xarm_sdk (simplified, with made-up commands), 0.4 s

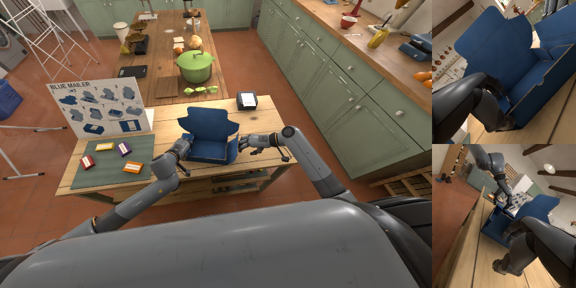R 437 -211 854, 10 29 -95, 34 89 31, 46, tips 17 15 124, 26 78 125, 6 78 125, -15 79 121. L 473 86 855, 26 -2 -96, -87 42 -25, 47, tips 16 -15 124, 26 -78 124, 6 -78 124, -15 -79 121. Head -8 59. Camera 116 -10 1493, 51 -7 -86, -14 -99 0
right.set_servo_cartesian([436.5, -211.4, 853.8, 162.1, -0.5, 159.2])
right.set_gripper_position(410)
right.move_thumb(17.1, 15.2, 123.6)
right.move_index(26.4, 78.0, 124.8)
right.move_middle(5.6, 78.1, 124.6)
right.move_ring(-15.5, 79.1, 121.0)
left.set_servo_cartesian([473.2, 86.2, 854.9, -165.6, 5.2, -114.5])
left.set_gripper_position(414)
left.move_thumb(16.4, -15.0, 123.5)
left.move_index(26.4, -78.1, 124.1)
left.move_middle(5.6, -78.4, 124.3)
left.move_ring(-15.4, -78.9, 121.0)
head.move(-8.0, 58.8)

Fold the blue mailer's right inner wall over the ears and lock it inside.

right.set_servo_cartesian([453.2, -153.4, 864.9, 155.0, -0.1, 159.3])
right.set_gripper_position(411)
right.move_thumb(17.0, 15.4, 124.0)
right.move_index(26.4, 77.7, 125.0)
right.move_middle(5.6, 78.8, 125.0)
right.move_ring(-15.7, 78.9, 121.0)
left.set_servo_cartesian([470.7, 88.8, 843.8, -167.2, 4.6, -114.3])
left.set_gripper_position(389)
left.move_thumb(16.5, -14.9, 123.5)
left.move_index(26.4, -77.2, 125.1)
left.move_middle(5.6, -73.0, 125.4)
left.move_ring(-15.8, -79.1, 121.0)
